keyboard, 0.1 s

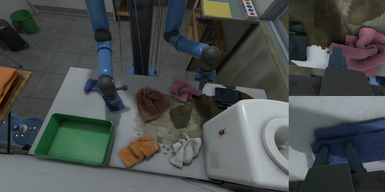R -172 770 344, 0 100 0, -56 0 83, 38. L 348 667 402, 15 97 -20, -93 20 29, 0. Base. Camera 1540, 2 89 46, 100 -2 0

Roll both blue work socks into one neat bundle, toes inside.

R> d1 f1 s1 x4
